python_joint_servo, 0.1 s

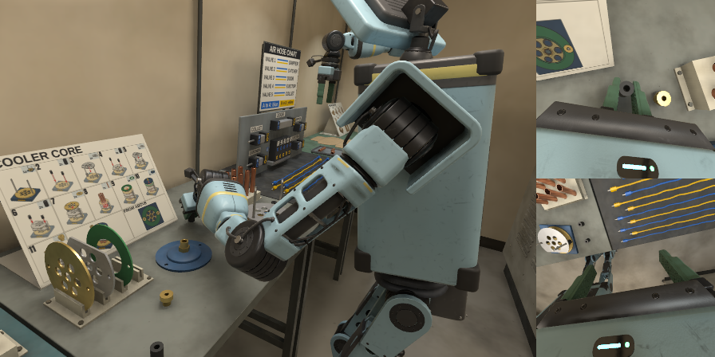R joints 4 128 21 114 129 -86 31, 339 -369 405, 0 0 -100, 0 -100 0, 110. L joints 45 22 -45 89 27 -60 18, 579 113 35, 60 -28 -75, -43 -90 0, 20. Torso joints 507. Base. Camera -27 836 493, 41 -85 -32, -89 -46 9
right.servo_j([0.071, 2.231, 0.366, 1.983, 2.256, -1.494, 0.548])
right.gripper.move(0.110)
left.servo_j([0.778, 0.389, -0.782, 1.558, 0.468, -1.046, 0.314])
left.gripper.move(0.020)
torso.move(0.507)
base.move(0.000, 0.000, 0.000)

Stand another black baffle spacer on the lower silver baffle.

left.servo_j([0.818, 0.413, -0.769, 1.667, 0.526, -1.154, 0.304])
left.gripper.move(0.011)
